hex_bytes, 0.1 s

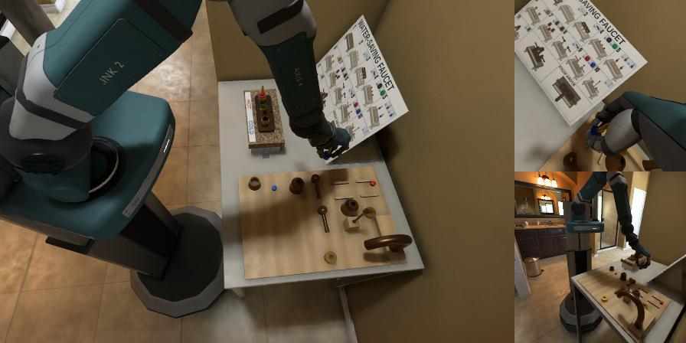R 222 635 399, 1 100 0, 96 -1 29, 17, tips 16 31 124, 24 62 126, 6 62 125. Base. Camera 772, 2 88 47, 100 -2 0

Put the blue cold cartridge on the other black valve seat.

8A37187EA7FF7FF7A7FBC800800800800800800800800800800800800
